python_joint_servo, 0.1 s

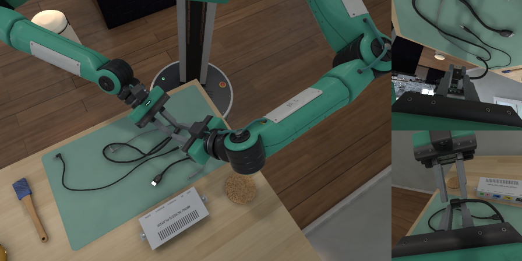R joints 74 43 -93 115 -133 26 -149, 581 -7 136, 43 75 -51, 87 -49 0, 19. L joints 78 29 -84 81 -51 72 -78, 592 12 160, -38 -67 -63, 87 -50 0, 29. Torso joints 677. Camera 808 50 706, -38 0 -93, -9 100 4
right.servo_j([1.292, 0.750, -1.627, 2.002, -2.327, 0.445, -2.605])
right.gripper.move(0.019)
left.servo_j([1.355, 0.513, -1.467, 1.413, -0.897, 1.259, -1.359])
left.gripper.move(0.029)
torso.move(0.677)

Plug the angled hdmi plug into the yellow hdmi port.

right.gripper.move(0.000)
left.gripper.move(0.000)
